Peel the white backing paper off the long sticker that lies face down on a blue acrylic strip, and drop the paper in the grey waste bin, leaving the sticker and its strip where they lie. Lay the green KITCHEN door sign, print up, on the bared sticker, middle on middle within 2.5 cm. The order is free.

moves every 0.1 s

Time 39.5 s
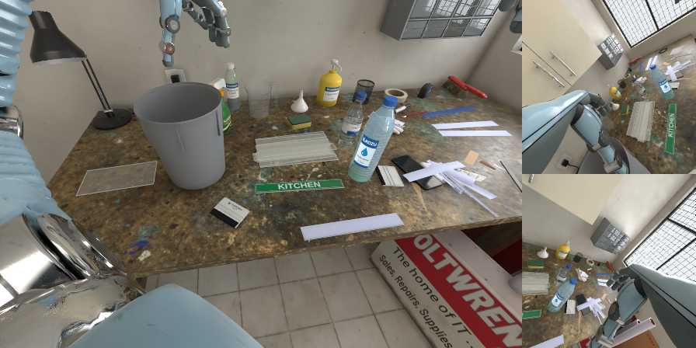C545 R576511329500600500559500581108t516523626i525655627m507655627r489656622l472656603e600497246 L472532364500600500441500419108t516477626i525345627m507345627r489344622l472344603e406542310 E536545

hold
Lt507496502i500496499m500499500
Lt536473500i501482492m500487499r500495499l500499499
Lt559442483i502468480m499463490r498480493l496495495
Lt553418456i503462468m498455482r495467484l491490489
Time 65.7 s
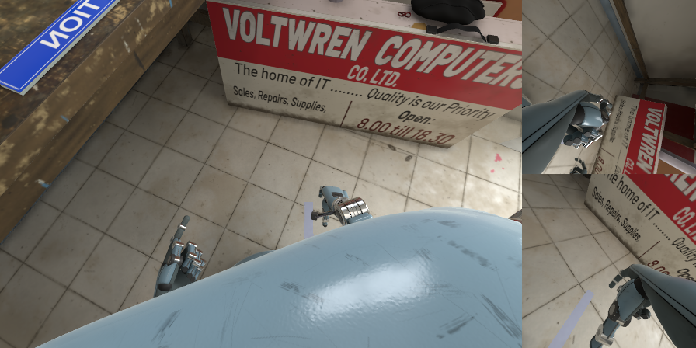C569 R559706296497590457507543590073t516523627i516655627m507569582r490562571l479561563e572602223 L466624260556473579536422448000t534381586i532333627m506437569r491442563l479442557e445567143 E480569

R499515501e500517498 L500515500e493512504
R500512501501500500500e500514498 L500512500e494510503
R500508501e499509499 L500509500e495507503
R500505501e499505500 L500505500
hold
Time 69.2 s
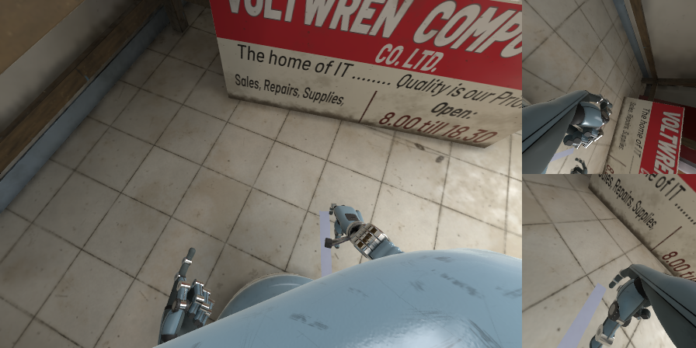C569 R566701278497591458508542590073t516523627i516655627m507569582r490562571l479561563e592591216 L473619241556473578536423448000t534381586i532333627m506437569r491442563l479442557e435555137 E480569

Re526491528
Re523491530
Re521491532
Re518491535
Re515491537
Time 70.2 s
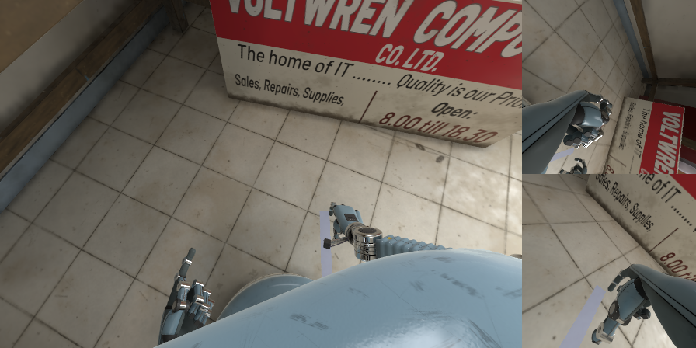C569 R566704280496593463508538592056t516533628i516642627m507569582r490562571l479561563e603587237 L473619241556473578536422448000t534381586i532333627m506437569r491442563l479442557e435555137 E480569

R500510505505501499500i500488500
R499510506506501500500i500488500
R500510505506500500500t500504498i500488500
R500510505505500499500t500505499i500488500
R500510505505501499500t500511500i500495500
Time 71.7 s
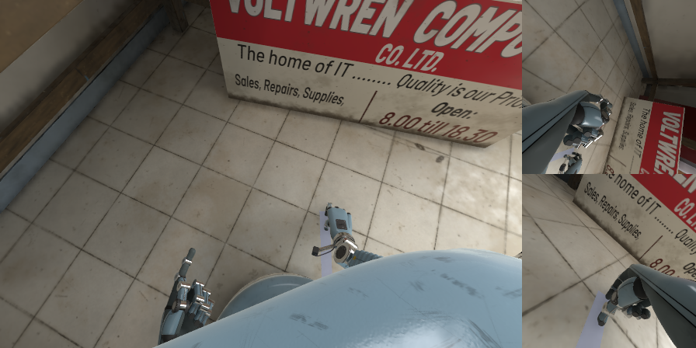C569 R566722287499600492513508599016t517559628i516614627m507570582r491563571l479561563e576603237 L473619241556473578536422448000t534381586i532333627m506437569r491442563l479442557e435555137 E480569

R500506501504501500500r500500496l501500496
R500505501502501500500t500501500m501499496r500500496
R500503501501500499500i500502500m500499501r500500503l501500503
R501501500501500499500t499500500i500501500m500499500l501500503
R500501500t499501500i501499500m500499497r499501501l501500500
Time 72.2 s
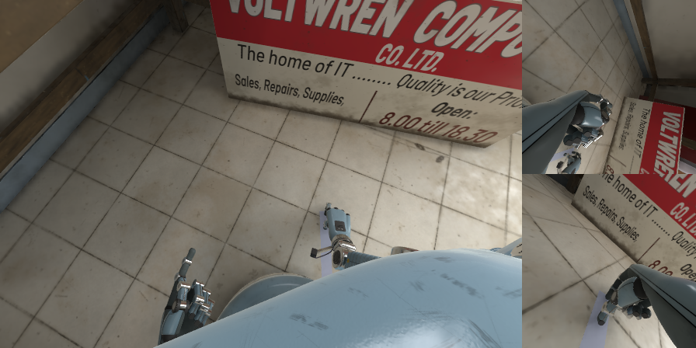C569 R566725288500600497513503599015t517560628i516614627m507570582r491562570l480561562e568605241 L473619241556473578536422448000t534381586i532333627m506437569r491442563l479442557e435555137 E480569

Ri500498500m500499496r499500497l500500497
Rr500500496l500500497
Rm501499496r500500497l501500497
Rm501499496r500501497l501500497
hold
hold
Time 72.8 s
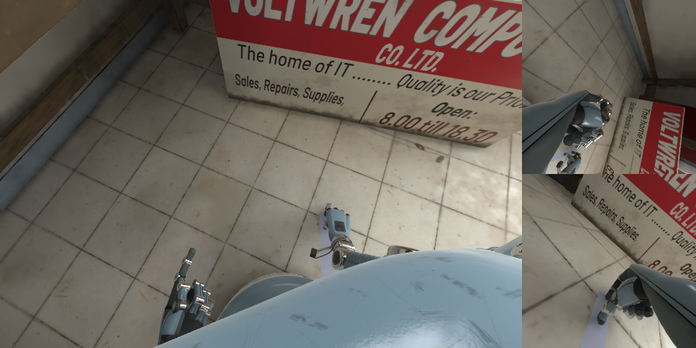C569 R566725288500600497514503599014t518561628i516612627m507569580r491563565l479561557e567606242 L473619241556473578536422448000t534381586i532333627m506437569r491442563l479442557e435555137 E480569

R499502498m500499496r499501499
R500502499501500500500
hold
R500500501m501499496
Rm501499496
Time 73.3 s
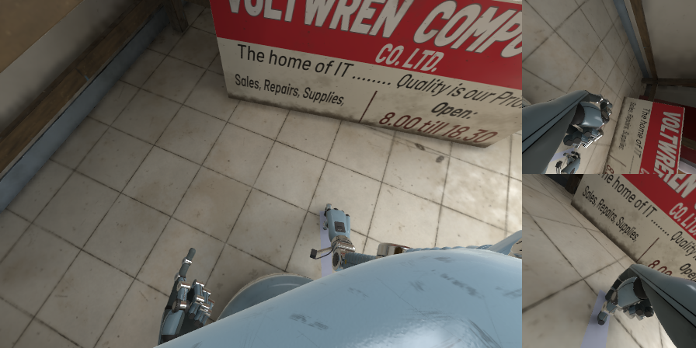C569 R566725288500600498514502599013t518561628i516612627m507569579r490563565l479561557e563606243 L473619241556473578536422448000t534381586i532333627m506437569r491442563l479442557e435555137 E480569

hold
hold
Rt498503499i500503500m500500502r500500503l500500503
Rt498504499i500495500r500500507l501499506
Rt498509501i500495500
Rt499511499
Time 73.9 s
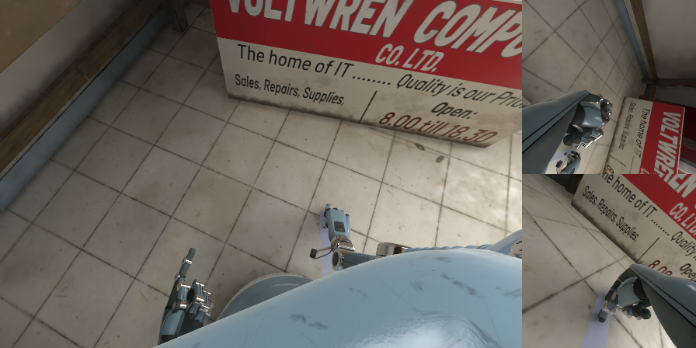C569 R566725288500600498514502599004t517568629i516609627m506569581r491563571l479560562e563606243 L473619241556473578536422448000t534381586i532333627m506437569r491442563l479442557e435555137 E480569

Rt499509498i500495500
hold
Rt499503499i500495500
hold
hold
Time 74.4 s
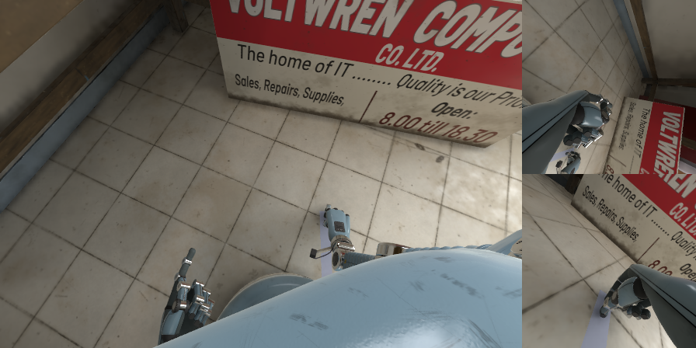C569 R566725288500600498514502599000t518574627i516605628m506568582r491563571l479560563e563606243 L473619241556473578536422448000t534381586i532333627m506437569r491442563l479442557e435555137 E480569

hold
Ri500498500
Rm500502500
Rt498499500
hold
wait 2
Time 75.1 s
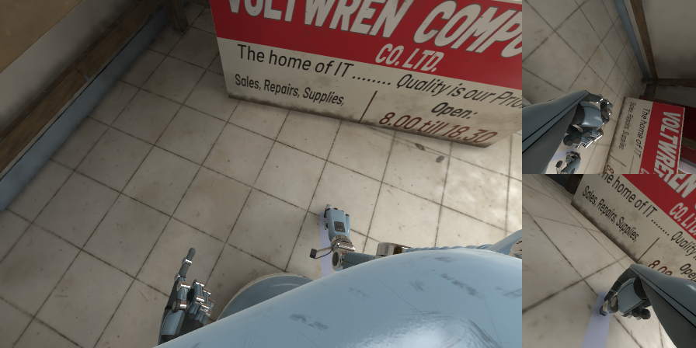C569 R566725288500600498514502599000t518575626i516605628m506568581r491563571l479560563e563606243 L473619241556473578536422448000t534381586i532333627m506437569r491442563l479442557e435555137 E480569

R500499499499502500500t498495502i500505500
R500497499499504500500t498483502i500517500
R500496493500507500500t499476502i499526500
R499497487500509500500t500477500i500522499
R500499489500507500500t500485500i500512499
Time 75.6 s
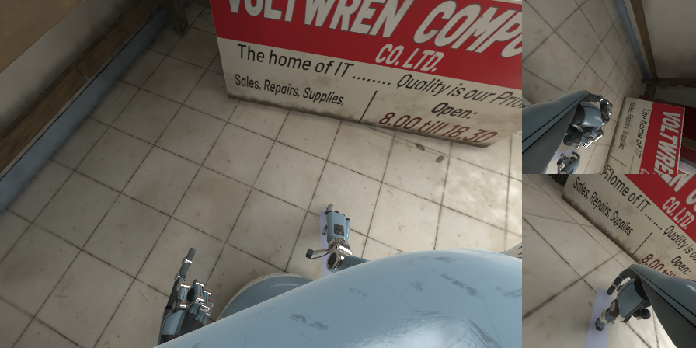C569 R566724285499600497525503597036t516548630i516631627m506569582r491563571l479560563e567605238 L473619241556473578536422448000t534381586i532333627m506437569r491442563l479442557e435555137 E480569

Rt500495499
Rt500498498
Rt500499499
hold
hold
R500504498501497500500
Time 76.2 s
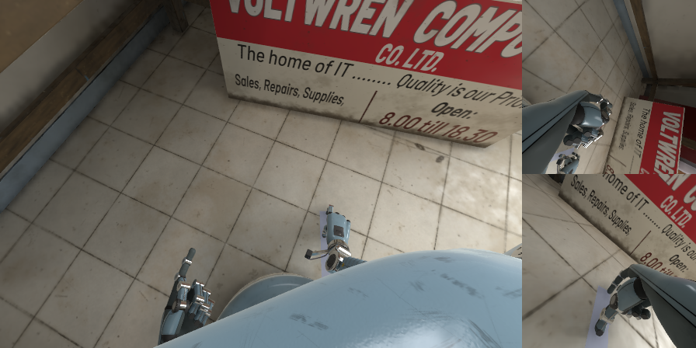C569 R566724284499600497526503597040t516545628i516633627m506569582r491563571l479560563e567606237 L473619241556473578536422448000t534381586i532333627m506437569r491442563l479442557e435555137 E480569

R499505499501495500500
R499503501501496500500
hold
hold
hold
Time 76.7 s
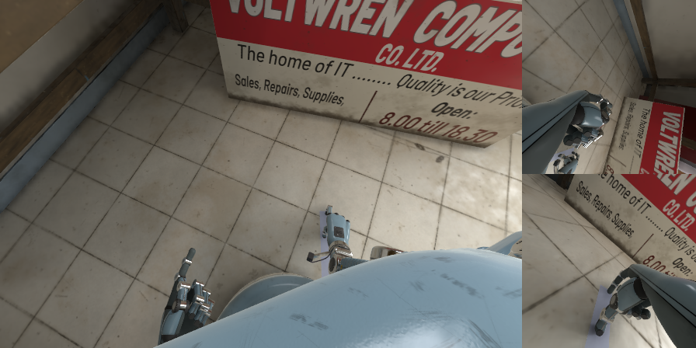C569 R566726284499600499521501598040t516545628i516633627m506569582r491563571l479560563e560607242 L473619241556473578536422448000t534381586i532333627m506437569r491442563l479442557e435555137 E480569

R500502501498501500500
R500504501498502500500
R500504500498501501500
R500503499i500502502
Ri500503502
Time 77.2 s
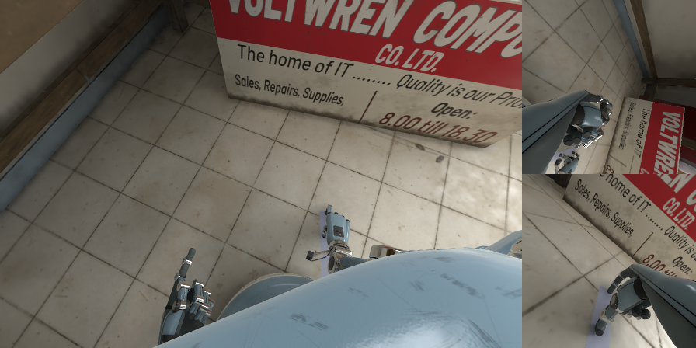C569 R566726285499600498522502598039t516545628i516632626m506569582r491563571l479560563e560607242 L473619241556473578536422448000t534381586i532333627m506437569r491442563l479442557e435555137 E480569

hold
Ri500503502
Ri500504502
Rt500505500i500496501
Rt500510500i500495500
Rt500504500
Rt500504500i500494501
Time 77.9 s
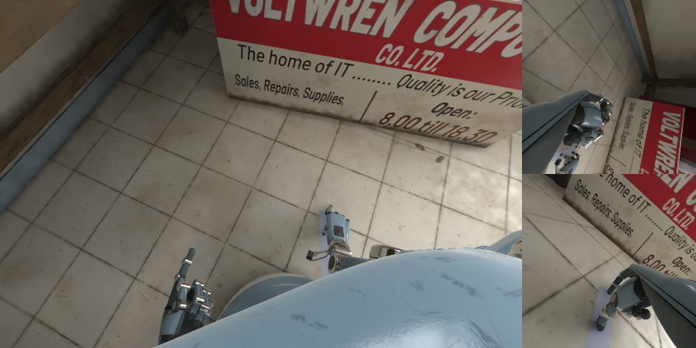C569 R566726285499600498522502598032t516551628i516630626m506570582r491563571l479560563e560607242 L473619241556473578536422448000t534381586i532333627m506437569r491442563l479442557e435555137 E480569

Rt499503500i500494501
Rt500501500i501498501
Rt500505500i501491501m501499498r500500498l501500499
Rt500510500i501483501m501499496r500500496l501500496
Rt500513500i502479500
Rt500511499i502481499m500499496r500500496l501500496
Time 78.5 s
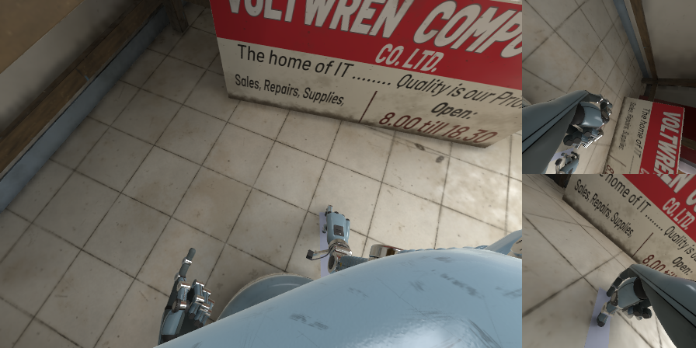C569 R566726285499600498522502598018t517560628i516619627m507570580r491563568l479561560e560607243 L473619241556473578536422448000t534381586i532333627m506437569r491442563l479442557e435555137 E480569

Ri501490500m500499496r500500496l501500497
Rt499509498i500493501m500499496l501500497
Rt499504499i499499502m500499496r499500496l501500497
Rm501499496l500501497
Rt499501499r499501500l501500500
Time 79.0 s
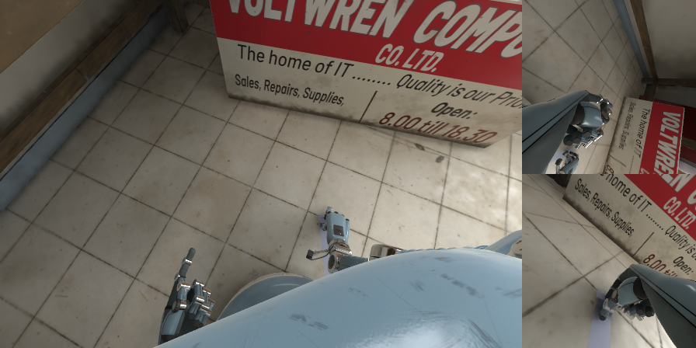C569 R566726285499600498522503598006t518568627i517611626m507571577r491562562l479561554e560607243 L473619241556473578536422448000t534381586i532333627m506437569r491442563l479442557e435555137 E480569

Ri500499501m501497499r500501503l501500503
Rt499506499i501494500r500501504
Rt499511498i501487499m500498498r500501501l501500501
Rt499516497i502480497m500499496r499501497l501500497
Rt499514498i502483497r499500496
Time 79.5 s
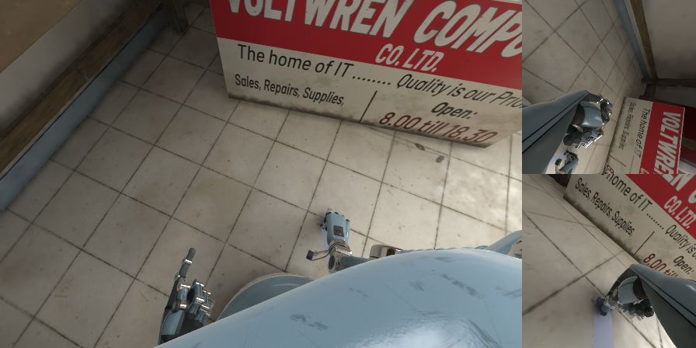C569 R566726284499600497522503598000t519578625i518597625m507570576r491563564l479561556e560607242 L473619241556473578536422448000t534381586i532333627m506437569r491442563l479442557e435555137 E480569

Rt499512495i502488497m501499496l500500497
Rt499510495i502490498r500500496l500500497
Rt498510495i502486498m501500496l500500497
Rt498513496m501499496r500501497l500501497
Rm501500496
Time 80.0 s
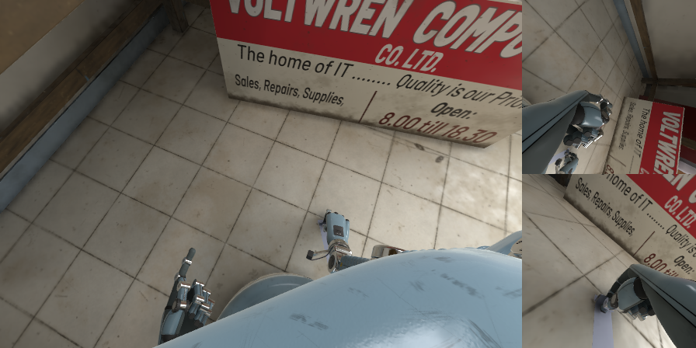C569 R566726285498600497522504598000t519580626i518596626m506570573r491563559l478562551e561607243 L473619241556473578536423448000t534381586i532333627m506437569r491442563l479442557e435555137 E480569

R500500496498501500500m501499496r499502499
R501493499t499516493i503484495m501499496r499502499e537492484
R501485502498500500500m501499496e539489483
R500479505497500500500
R501476506496500501500
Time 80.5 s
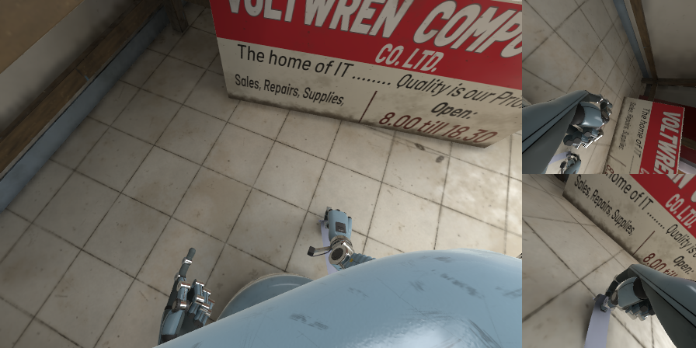C569 R566720285498600491523509597000t519582626i521597627m507572571r490565558l478563551e577603234 L473619241556473578536423448000t534381586i532333627m506437569r491442563l479442557e435555137 E480569

R501474506495499502500
R502473507495499502500
R501476506495500501500
R501480505496500501500
R501485504497499501500
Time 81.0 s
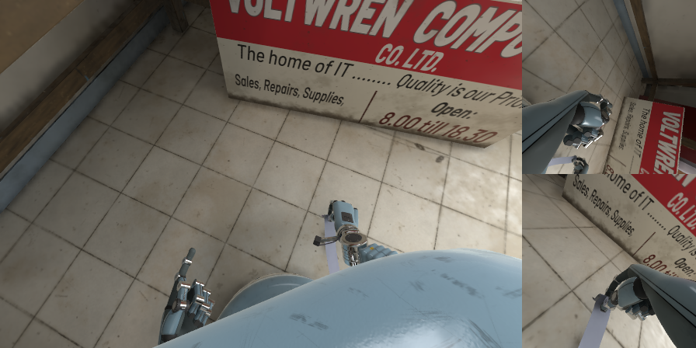C569 R566707288496598482522519596000t519582626i521597627m507572571r490565558l478563551e591595228 L473619241556473578536423448000t534381586i532333627m506437569r491442563l479442557e435555137 E480569

R500489503498499501500
R500493501498500501500
hold
R500500500500500500500
hold
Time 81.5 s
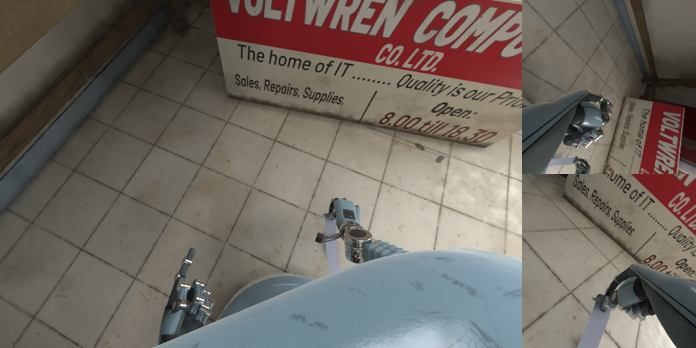C569 R566704288495598480522521595000t519582626i521597627m507572571r490565558l478563551e595593229 L473619241556473578536422448000t534381586i532333627m506437569r491442563l479442557e435555137 E480569

hold
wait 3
R497481504500499500500
R495463507501497500500e524482501
R494457508501496500500e527479503
R494457507501496500500e524480504
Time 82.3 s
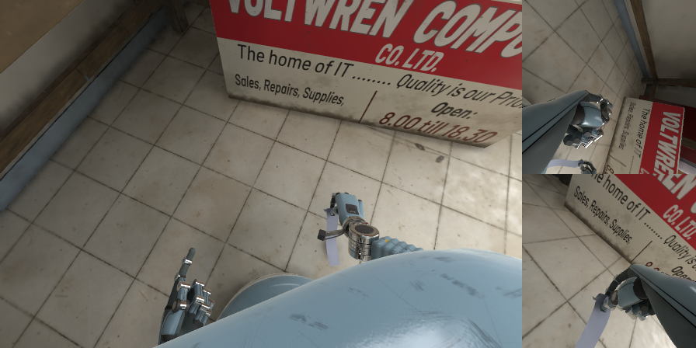C569 R564692291496598481518520596000t519582626i521597627m507572571r490565558l478563551e602587229 L473619241556473578536422448000t534381586i532333627m506437569r491442563l479442557e435555137 E480569

R494456508501496500500e522479505
R494457508501496500500e520479507
R494457508501496500500e518480508
R494458508500496500500e517480509
R495463507500497500500e515482510
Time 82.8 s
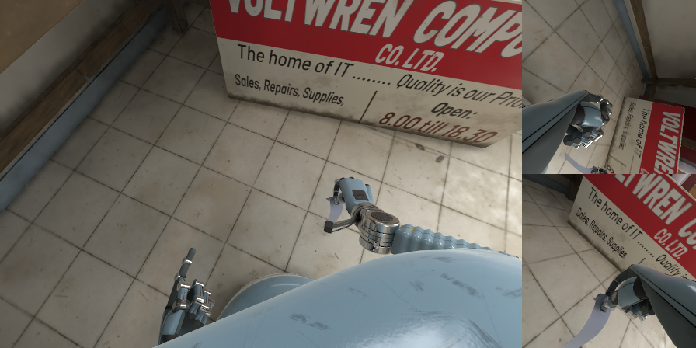C569 R561668295498598482511518598000t519582626i521597627m507572571r490565558l478563551e613576233 L473619241556473578536422448000t534381586i532333627m506437569r491442563l479442557e435555137 E480569

R496469506501497500500e511485509
R497477504
R498484503500499500500
R499492501
hold
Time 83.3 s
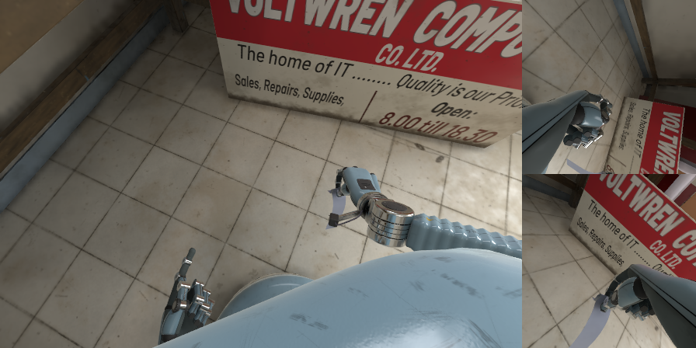C569 R560657297498598483508517598000t519582626i521597627m507572571r490565558l478563551e617570236 L473619241556473578536422448000t534381586i532333627m506437569r491442563l479442557e435555137 E480569

R500500500
hold
hold
hold
hold
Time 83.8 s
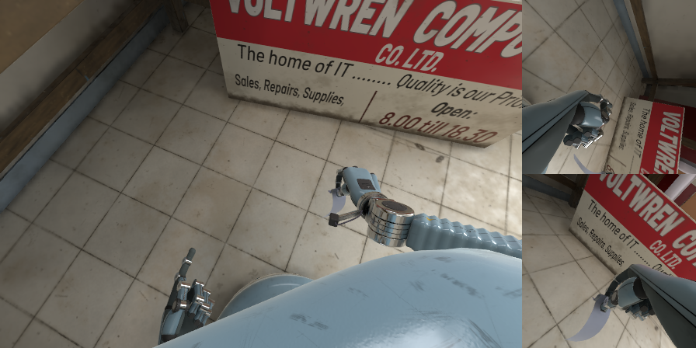C569 R560657297498598483509517598000t519582626i521597627m507572571r490565558l478563551e617570236 L473619241556473578536422448000t534381586i532333627m506437569r491442563l479442557e435555137 E480569

R500498500 L500498500
R500494501e497500489 L500495500e500497499
R500489501501500500500e494499480 L500490500e500493498
R500485501e493496479 L500485500501500500500e502489496
R500482501e493493481 L500481500e505486494
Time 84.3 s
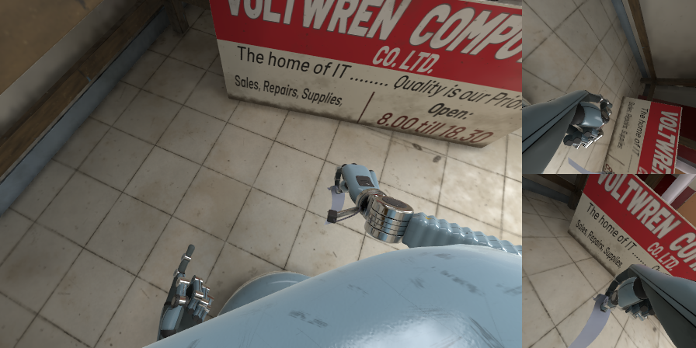C569 R559657300498599483509517598000t519582626i521597627m507572571r490565558l478563551e614573232 L472619243556473578536423447000t534381586i532333627m506437569r491442563l479442557e434556138 E480569

R500477500e494490482 L500478500e506483492
R500473500501500500500e495488483 L500474500500500501500e507480491
R500476500e495488486 L500476500e506482491
R500479500e495488489 L500478500e507483492
R500479501e495488491 L500479500e507484492
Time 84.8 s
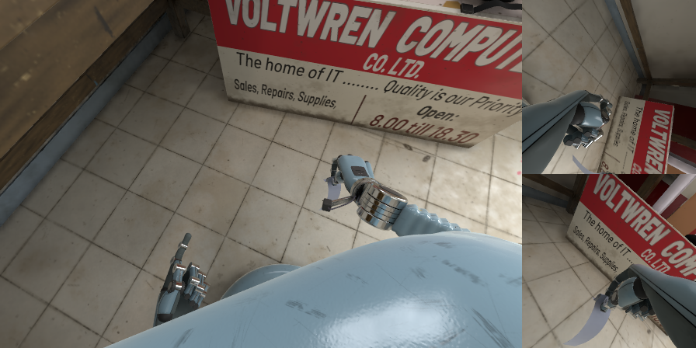C569 R556656307498599484508516598000t519582626i521597627m507572571r490565558l478563551e609579230 L470618250556473578537423447000t534381586i532333627m506437569r491442563l479442557e436559139 E480569

R499478500e496487491 L500479500e508484492
R500479500e496487492 L500479500e508484492
R500480500e496487492 L500480500e508485493
R500481499e496487493 L500481500e509486493
R500481499e496487493 L500482499e509486493
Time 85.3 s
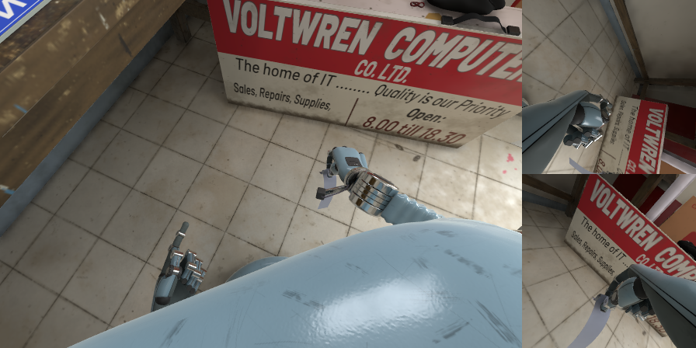C569 R554657313498599484508516598000t519582626i521597627m507572571r490565558l478563551e605584231 L468619256556473578536423447000t534381586i532333627m506437569r491442563l479442557e438562142 E480569

R500480500e496487493 L500480499e511485492
R500480500e496486494 L500480500e511485492
R500479500e496485494 L500479500e512485493
R500479500e496485494 L500478500e514485492
R500480499e496486494 L500480499e514485493
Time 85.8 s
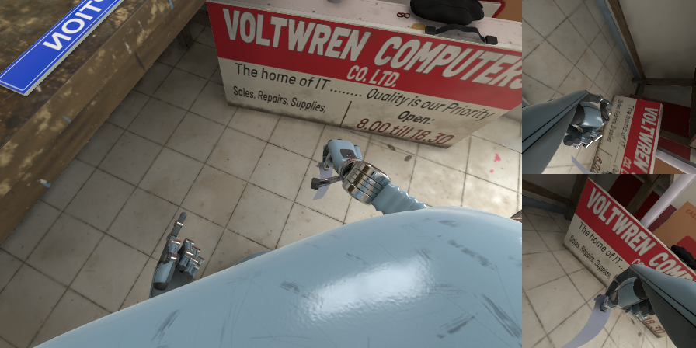C569 R552658319498599484508516598000t519582626i521597627m507572571r490565558l478563551e601588234 L465620262556473578536423447000t534381586i532333627m506437569r491442563l479442557e442566143 E480569

R500481499e496486494 L500481500e515486493
R500480500e495486494 L500480500e516486494
R500480500e495485494 L500480499e516486494
R500480499e495485494 L500480499e517486494
R500479500e494485494 L500479500e520486494
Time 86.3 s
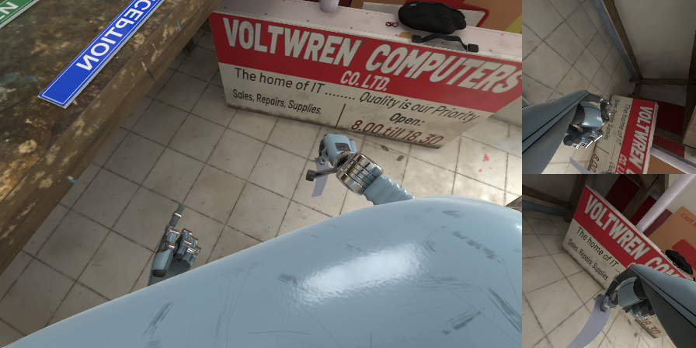C569 R550659324498599484508516598000t519582626i521597627m507572571r490565558l478563551e596592236 L463621267556473578536423447000t534381586i532333627m506437569r491442563l479442557e448570145 E480569

R501479500499500500500e494485494 L500480500e519486495
R501480499e493486494 L500480499e518486496
R500482499e492487493 L500481499e515486497
R500485499e491487493 L500484500499500500500e510487498
R500489499e491489494 L500489500e504490500
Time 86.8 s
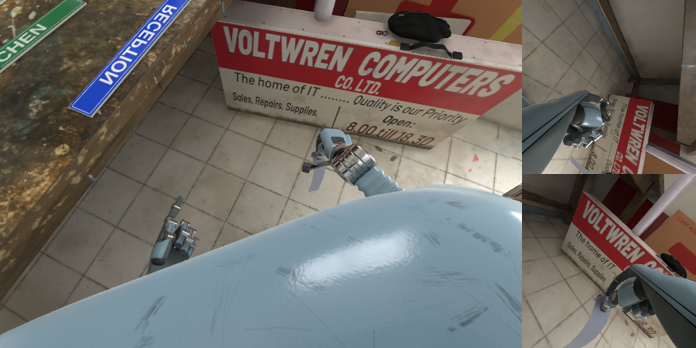C569 R548660329498599483508517598000t519582626i521597627m507572571r490565558l478563551e590596238 L462622272556473578536423448000t534381586i532333627m506437569r491442563l479442557e455575149 E480569

R500494499e491495494 L499494500e503494500
R500498500e493501496 L500498500e503498500
Re497502498 Le502500500
R500499500500500499500
hold
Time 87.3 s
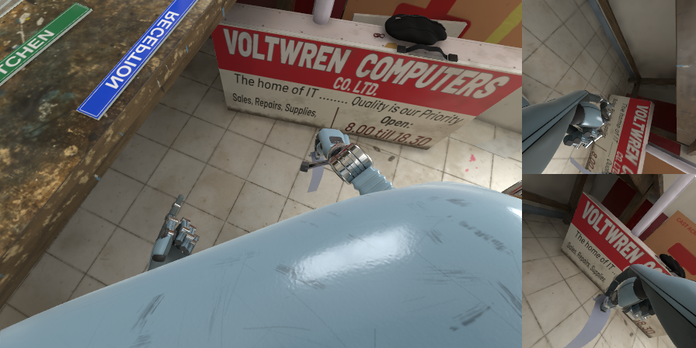C569 R548662330499599483509517598000t519582626i521597627m507572571r490565558l478563551e587598237 L461624273556474578536423448000t534381586i532333627m506437569r491442563l479442557e455576150 E480569

hold
hold
hold
hold
hold
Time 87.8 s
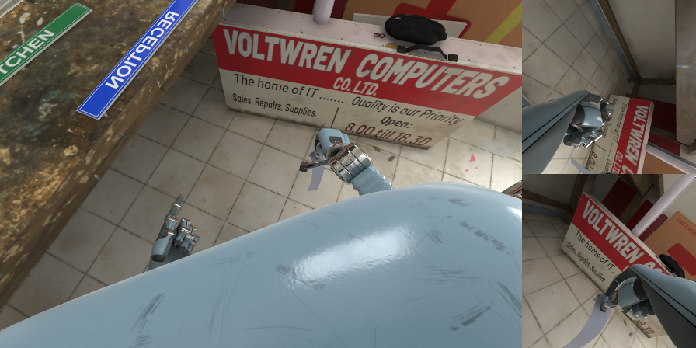C569 R548662330499599483509517598000t519582626i521597627m507572571r490565558l478563551e587598237 L461624273556474578536423448000t534381586i532333627m506437569r491442563l479442557e455576150 E480569

hold
hold
hold
hold
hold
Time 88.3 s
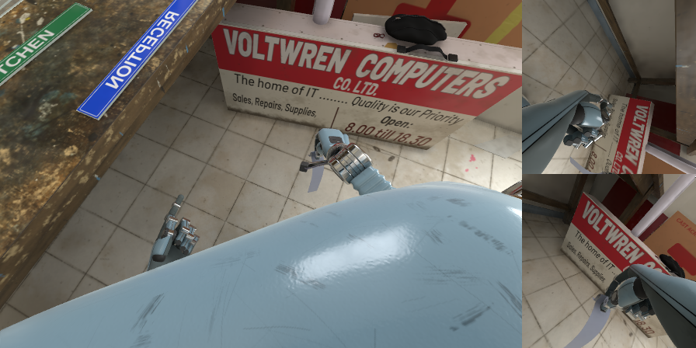C569 R548662330499599483509517598000t519582626i521597627m507572571r490565558l478563551e587598237 L461623273556474578536423448000t534381586i532333627m506437569r491442563l479442557e455576150 E480569

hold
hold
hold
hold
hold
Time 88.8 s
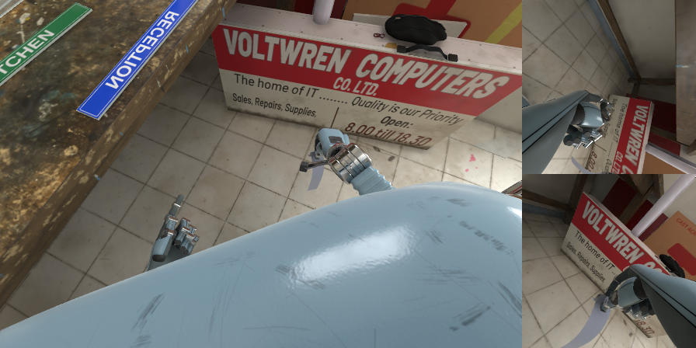C569 R548662330499599483509517598000t519582626i521597627m507572571r490565558l478563551e587598237 L461623273556474578536423448000t534381586i532333627m506437569r491442563l479442557e455576150 E480569

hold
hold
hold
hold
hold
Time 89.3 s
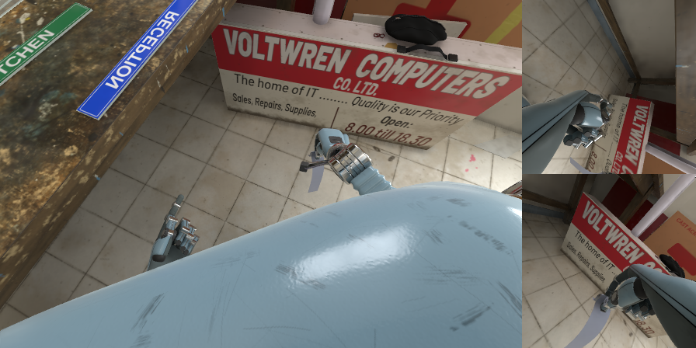C569 R548662330499599483509517598000t519582626i521597627m507572571r490565558l478563551e587598237 L461623273556474578536423448000t534381586i532333627m506437569r491442563l479442557e455576150 E480569

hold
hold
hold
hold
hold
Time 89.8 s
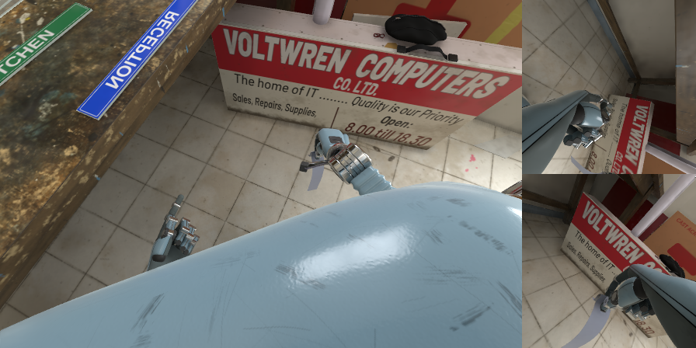C569 R548662330499599483509517598000t519582626i521597627m507572571r490565558l478563551e587598237 L461623273556474578536423448000t534381586i532333627m506437569r491442563l479442557e455576150 E480569

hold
R500498500 L500498500
R500493500e495497496 L500493500e502496499
R500487501e491493494 L500488500e503491499
R500483500e491488494 L500483500e505488499
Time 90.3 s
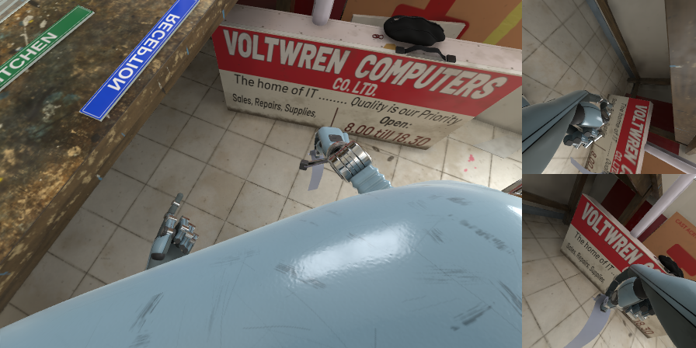C569 R547661330499599483509517598000t519582626i521597627m507572571r490565558l478563551e585598236 L461623274556474578536423448000t534381586i532333627m506437569r491442563l479442557e456576150 E480569

R500479500500500500500e493485494 L500480500e509486498
R500475500e493484495 L500475500e514484497
R500474500e494483496 L500474499501500500500e514483498
R500478500e495482496 L500477500501500500500e509484499
R500479500e496482497 L500478500e506484499
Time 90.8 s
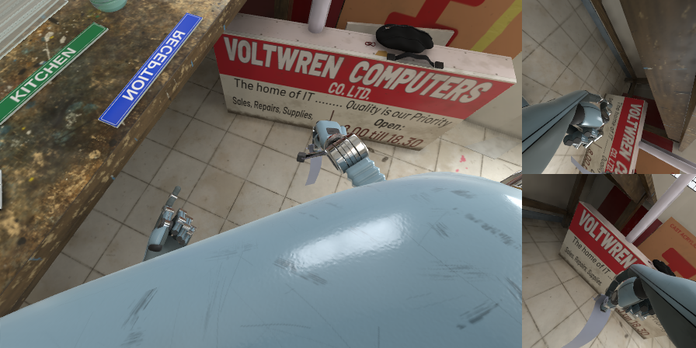C569 R546660335499599483509517598000t519582626i521597627m507572571r490565558l478563551e579602239 L459622278556473578536423447000t534381586i532333627m506437569r491442563l479442557e460579153 E480569

R500478500e496482497 L500478500e506484499
R500480500e496482497 L500480500e505484499
R499480500e496482497 L500481500e504484500
R500479500e496482497 L500479500e505484499
R500480500e497482498 L500480500e505484499
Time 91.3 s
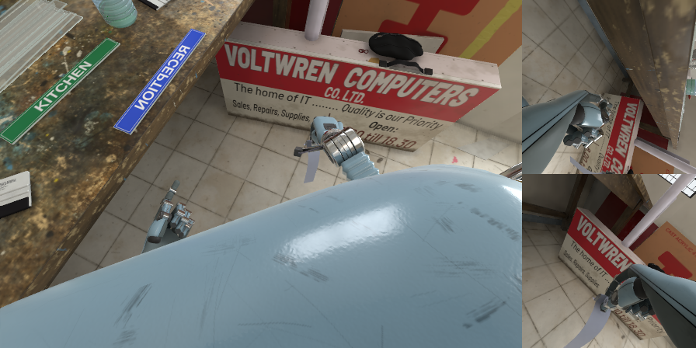C569 R544660339499599483508517598000t519582626i521597627m507572571r490565558l478563551e576604241 L458622282556473578536423447000t534381586i532333627m506437569r491442563l479442557e462582157 E480569

R500480500e497482498 L500480500e504484500
R500480500e496482498 L500481500e503484500
R500480500e496482498 L500480499e503483499
R500480500e497482498 L500480500e504483500
R500481500e497481498 L500480500e503483500
